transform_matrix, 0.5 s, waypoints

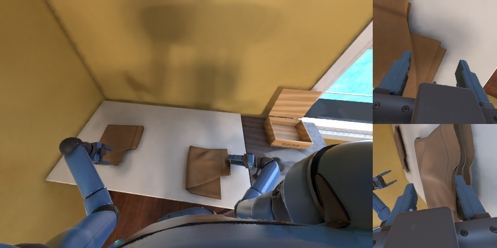R 373 -349 73, 48 77 -42, -12 -41 -90, 60. L 511 336 133, 18 -24 -95, -97 13 -22, 70. Base. Head -12 52. Camera 104 -16 847, 60 -13 -79, -21 -98 0
right matrix: 0.870 -0.125 0.476 0.373 -0.482 -0.415 0.772 -0.349 0.101 -0.901 -0.421 0.073; gripper: 0.060
left matrix: -0.173 -0.968 0.183 0.511 -0.962 0.126 -0.244 0.336 0.213 -0.218 -0.952 0.133; gripper: 0.070
base: 0.000 0.000 0.000
head: -0.211 0.909

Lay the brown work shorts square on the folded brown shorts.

right matrix: 0.850 -0.145 0.506 0.363 -0.508 -0.477 0.717 -0.382 0.137 -0.867 -0.479 0.077
left matrix: -0.174 -0.967 0.184 0.511 -0.961 0.127 -0.244 0.335 0.213 -0.219 -0.952 0.133
